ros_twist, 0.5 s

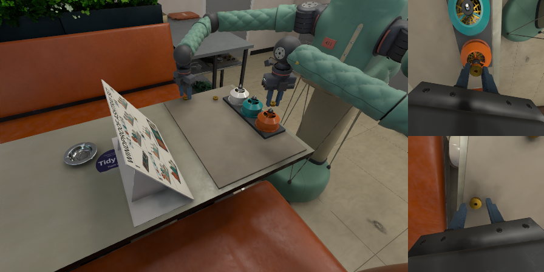R 788 -360 787, 0 0 -100, -26 97 0, 44. L 610 38 892, 0 0 -100, -88 48 0, 26. Base. Camera 1242 450 1351, -43 -60 -68, -82 57 1

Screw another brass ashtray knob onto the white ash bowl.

right_twist: {linear: {x: -0.001, y: -0.001, z: -0.020}, angular: {x: 0.00, y: 0.00, z: 0.00}}
right_gripper: {position: 0.004}
left_twist: {linear: {x: -0.001, y: 0.000, z: -0.035}, angular: {x: 0.00, y: 0.00, z: 0.00}}
left_gripper: {position: 0.000}
cmd_vel: {linear: {x: 0.000, y: 0.000}, angular: {z: 0.000}}
